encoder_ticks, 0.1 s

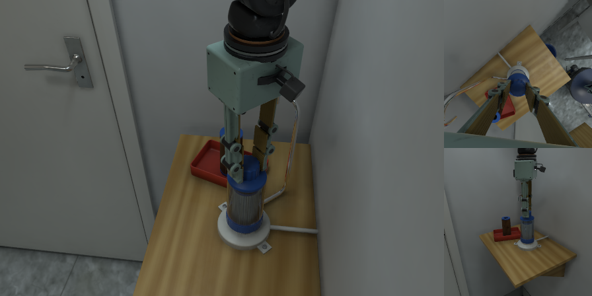R joints -37 50 69 0 61 -96, 798 574 206, 0 0 -100, -74 -67 0, 43. Torso joints 143. Camera 812 83 711, -9 72 -69, 99 12 0
1631,2617,2837,2051,2737,959,43,143

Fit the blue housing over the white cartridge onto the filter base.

1630,2617,2839,2049,2734,1190,31,143
